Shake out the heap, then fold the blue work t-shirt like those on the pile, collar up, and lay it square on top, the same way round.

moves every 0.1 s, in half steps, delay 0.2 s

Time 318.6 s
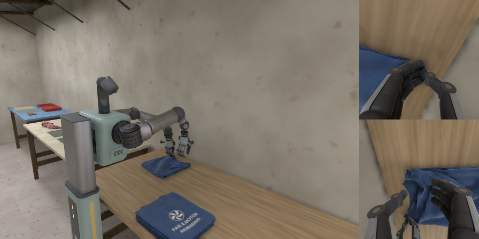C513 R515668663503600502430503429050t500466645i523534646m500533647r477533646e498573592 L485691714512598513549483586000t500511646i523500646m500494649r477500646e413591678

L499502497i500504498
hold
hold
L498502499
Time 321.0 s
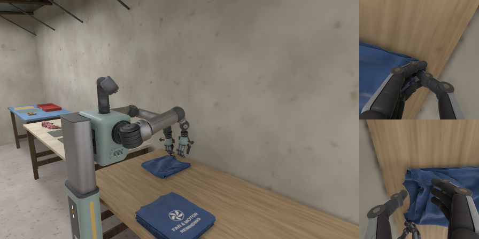C513 R515668663503600502430503429050t500466645i523534646m500533647r477533646e498573592 L484685713512598513549483586000t500504643i523505644m500492649r477505644e410587681

Lt500497499i500498500m500507497r500498500
Lt500499500i500499500m500505498r500499500
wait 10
Lt500500499m500504498
hold
hold
Lt500499500m500505498
L498500499497502501500t500503500i500496500m500501498r500496500
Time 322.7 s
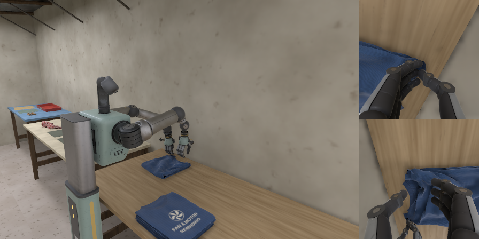C513 R515668663503600502430503429050t500466645i523534646m500533647r477533646e498573592 L484685713512598513549483586000t500506644i523498646m500492648r477497646e410587681

Lt500513501i500486501m500490499r500486501
L499500497499504502500t500523501i500482500m500481499r500482500
L497502496499504502500t500522501i500478501m500481500r500478501
L498500499499504502500i500484500m500486499r500484500
L498500499499504502500t500507500
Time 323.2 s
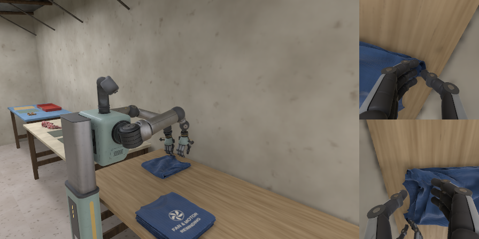C513 R515668663503600502430503429050t500466645i523534646m500533647r477533646e498573592 L484685713511599511551485585022t500520645i523484646m500481647r477484646e411587680

L498500499499504502500m500497500
L497500496499504502500
L497500496499504502500
L498500499499504502500
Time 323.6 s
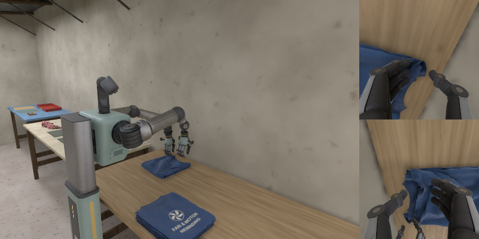C513 R515668663503600502430503429050t500466645i523534646m500533647r477533646e498573592 L484685713510599510553486583042t500530645i523471647m500471647r477471647e412587679

L498500499499504502500
L499502497499502502500
L498502499499502502500
hold
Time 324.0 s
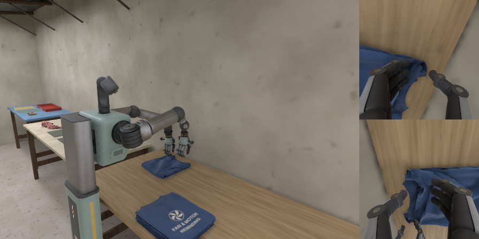C513 R515668663503600502430503429050t500466645i523534646m500533647r477533646e498573592 L484685713509599509556488582042t500530645i523471647m500471647r477471647e413588678

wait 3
Lt500501500
L498500495499502502500
L497500492496506503500
L498504490496508505500
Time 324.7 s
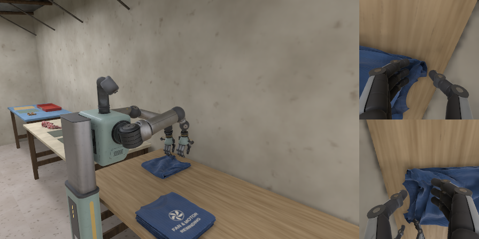C513 R515668663503600502430503429050t500466645i523534646m500533647r477533646e498573592 L484685713508599508557489581042t500531645i523471647m500471647r477471647e414588677

L497506492496512505500
L497508492497512507500
L497510492497512507500
L497512492495512506500
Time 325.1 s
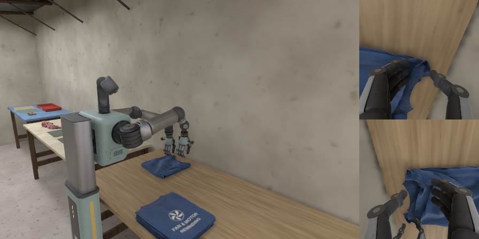C513 R516668663503600502430503429050t500466645i523534646m500533647r477533646e498573592 L484686712506600504563493577043t500531645i523471647m500471647r477471647e418590673

L497510496495512506500
L499510497497508505500
L499510497499504502500
L496512498
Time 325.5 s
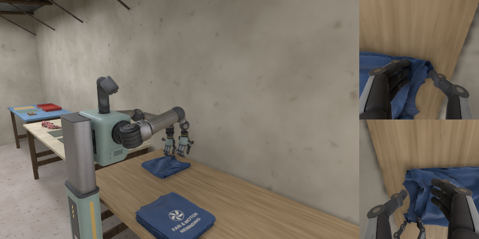C513 R515668663503600502430503429050t500466645i523534646m500533647r477533646e498573592 L484689710501600500570499572043t500531645i523471647m500471647r477471647e424595666

L496512498
L499512497
L499512497
hold
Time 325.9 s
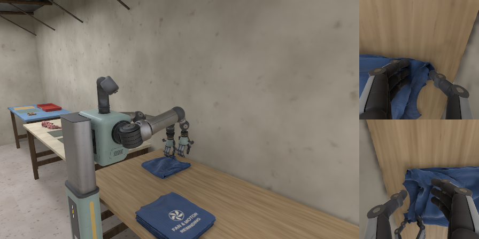C513 R515667663503600502430504429050t500466645i523534646m500533647r477533646e498573592 L484691710500600500570500571043t500531645i523471647m500471647r477471647e425597665

Lm500499500
Li500499500m500499500
Lr500499500
hold
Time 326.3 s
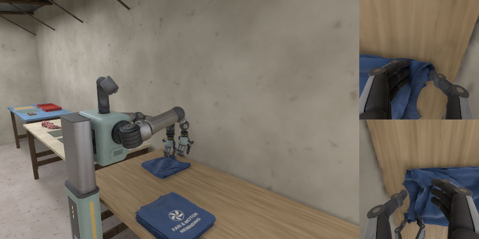C513 R515668663503600502430504429050t500466645i523534646m500533647r477533646e498573592 L484691710500600500570500571043t500531645i523470646m500471646r477470646e425598665

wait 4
Li500500501m500499501r500499501
Lt500498500i500501501m500500501r500500501
L497506496i500501500r500501500
L495506496t500491498i500504499m500504499r500504499
L494506495t500485496i500508498m500508499r500508498
L494506495t500483495i500509498m500509498r500509498
L496504494t500487496i500508499m500508499r500508499
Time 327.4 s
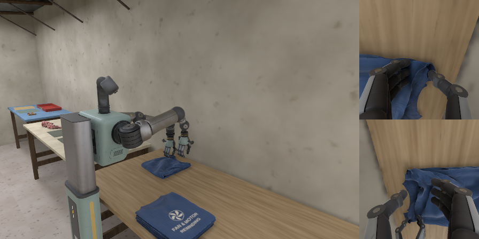C513 R515668663503600502430504429050t500466645i523534646m500533647r477533646e498573592 L483691710500600500570500571032t500524644i523474646m500474646r477474646e424597666

L495504496t500491497i500507499m500507499r500507499
L495504496t500493499i500506500m500506500r500506500
L494504495i500505499m500506499r500505499
L494504495t500495499i500505499m500506499r500504499
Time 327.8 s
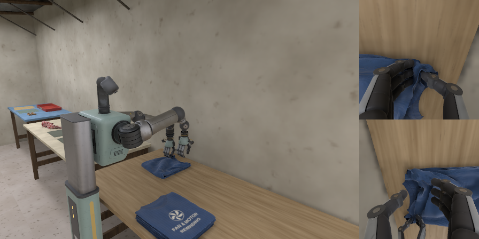C513 R515668663503600502430504429050t500466645i523534646m500533647r477533646e498573592 L483691709500600500570500571013t500511640i523482645m500481645r477483645e423595668

L495506496t500495499i500505499m500506499r500504499
L495504496m500506500r500504500
L494504495t500495499i500504500
L494506495m500506499r500503500
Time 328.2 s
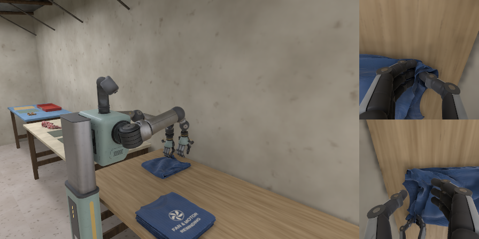C513 R515667663503600502430504429050t500466645i523534646m500533647r477533646e498573592 L482692708500600500570500571007t500509640i523487644m500484645r477487644e421594669

Lt500494498i500504500m500506499r500503500
Lt500493498m500506499r500503500
hold
Lt500492497i500504499m500507499r500503500
hold
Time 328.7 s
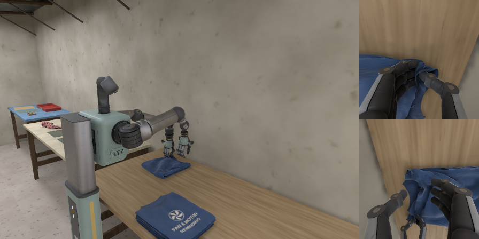C513 R515667663503600502430504429050t500466645i523534646m500533647r477533646e498573592 L481692708500600500570500571004t500508642i523490645m500486645r477491645e421594670

Lr500503499
L496504498t500491496i500504499m500508498
hold
L496506498
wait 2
L496498498501500498500
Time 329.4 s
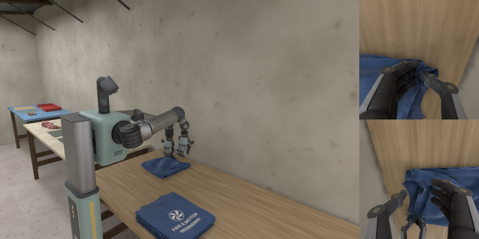C513 R515668663503600502430504429050t500466645i523534646m500533647r477533646e498573592 L481691708500600500570500571004t500508642i523491645m500487645r477492644e420593671

L495488496
L494476495504500497500
L493466492504500495500
L487462490i500503499
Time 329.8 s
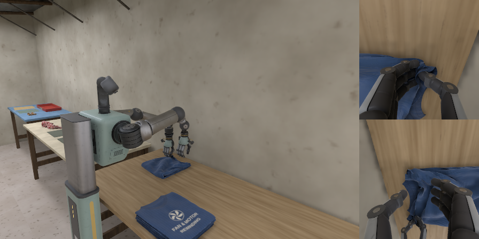C513 R516668663503600502430503429050t500466645i523534646m500533647r477533646e498573592 L481689707501600501570498571004t500508642i523491644m500486646r477492644e417590674

L483464483i500503499r500502499
L481468480m500509497r500502500
L480474477
L474480475t500491496
